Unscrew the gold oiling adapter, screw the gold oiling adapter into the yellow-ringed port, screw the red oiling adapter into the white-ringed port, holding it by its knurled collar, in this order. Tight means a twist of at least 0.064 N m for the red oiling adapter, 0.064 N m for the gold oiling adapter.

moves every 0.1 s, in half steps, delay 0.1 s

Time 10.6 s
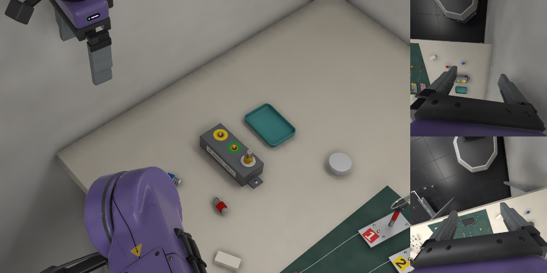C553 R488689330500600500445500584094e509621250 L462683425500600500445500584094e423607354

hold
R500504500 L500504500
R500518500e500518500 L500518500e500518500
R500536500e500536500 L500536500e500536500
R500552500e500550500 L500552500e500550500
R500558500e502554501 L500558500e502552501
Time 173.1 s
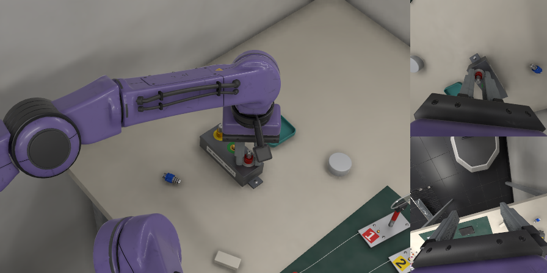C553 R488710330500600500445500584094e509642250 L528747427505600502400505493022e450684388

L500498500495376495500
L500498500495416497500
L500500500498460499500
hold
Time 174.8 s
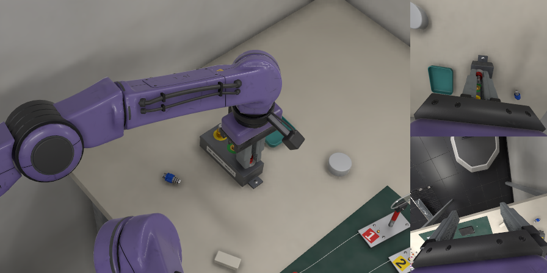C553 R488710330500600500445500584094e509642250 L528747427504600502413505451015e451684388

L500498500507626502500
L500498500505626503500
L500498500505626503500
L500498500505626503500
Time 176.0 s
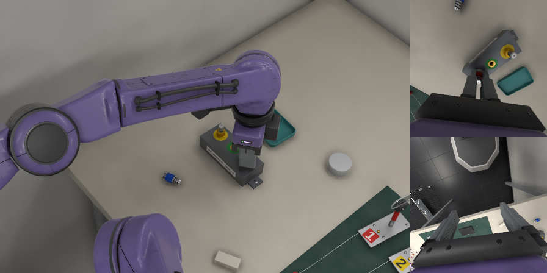C553 R488710330500600500445500584094e509642250 L528747427504600502532497595015e450686390

L500500500507628502500
L500500500507628502500
L500500500509626502500
L500500500507626502500
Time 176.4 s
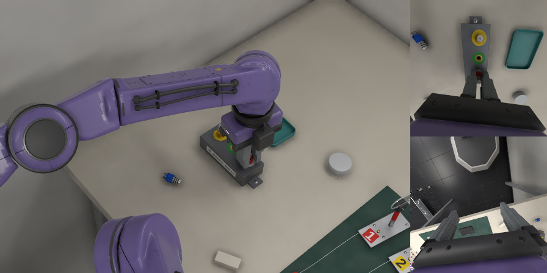C553 R488710330500600500445500584094e509642250 L528747427504600502591495542015e449686390

L500500500507626502500
L500500500507626502500
L500500500507626502500
L500500500505624503500
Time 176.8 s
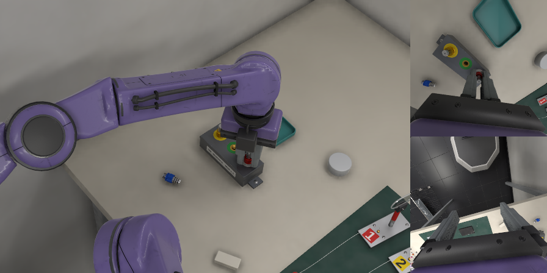C553 R488710330500600500445500584094e509642250 L528747427505600503593497464015e449686391

L500500500505614503500
L500500500505602503500
L500500500504584501500
L500500500502570501500
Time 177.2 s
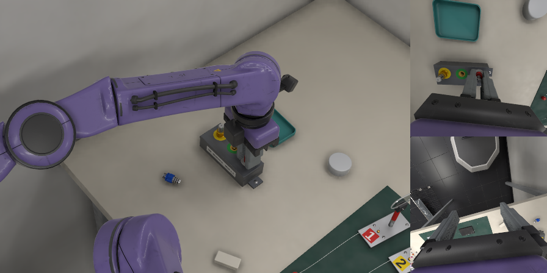C553 R488710330500600500445500584094e509642250 L528747427505600503548500412015e449686391

L500500500502554501500
L500500500502542501500
L500500500502526501500
hold
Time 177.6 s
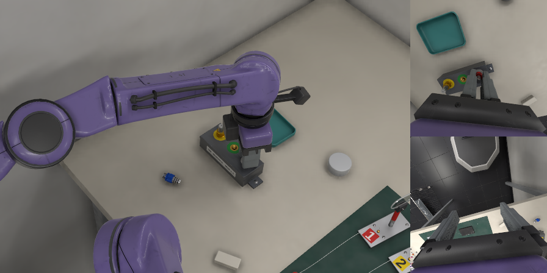C553 R488710330500600500445500584094e509642250 L528747427505600503517502401015e449687392

hold
hold
L500500500500500500511
hold
hold
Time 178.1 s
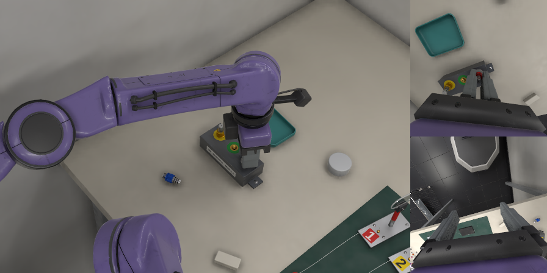C553 R488710330500600500445500584094e509642250 L528747427505600502514502401021e449687392

hold
L500496500
L500482500
L498462501500500500506
L493434496499500502500
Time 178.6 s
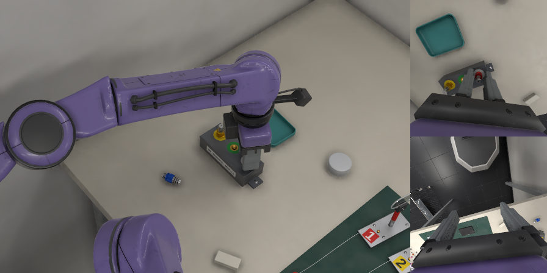C553 R488710330500600500445500584094e509642250 L528747427505600503514502401026e449686391

L485414490497500505521
L470408479496500507500e467444523
L455416471496500507508e445434544
L453436471
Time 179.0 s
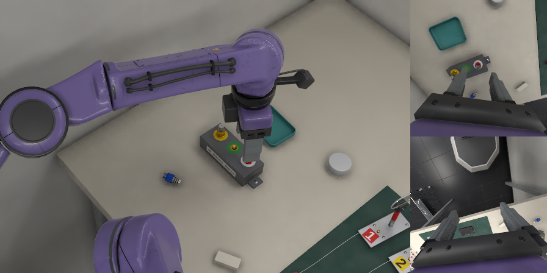C553 R488710330500600500445500584094e509642250 L526733425502600501514501401052e447679393

L463456477
L477480485
L492492492
hold
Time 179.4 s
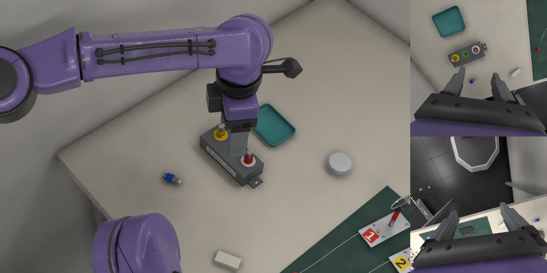C553 R488710330500600500445500584094e509642250 L519724421501600501514500401060e437670400

hold
hold
hold
hold
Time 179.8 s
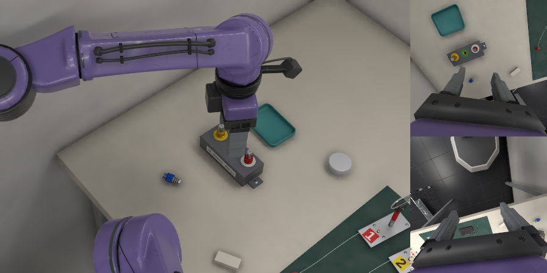C553 R488710330500600500445500584094e509642250 L519723420500600500514500401060e437669400

hold
hold
hold
hold
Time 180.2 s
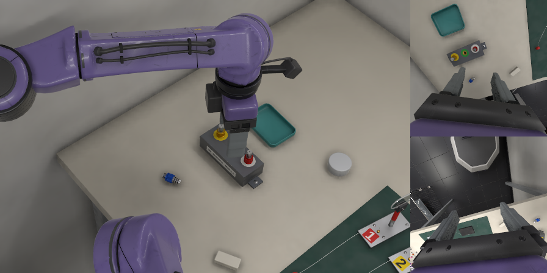C553 R488710330500600500445500584094e509642250 L519724420500600500514500401060e437669400

hold
hold
hold
hold
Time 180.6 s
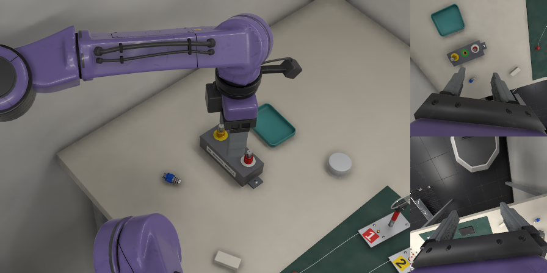C553 R488710330500600500445500584094e509642250 L519724420500600500514500401060e437669400

done
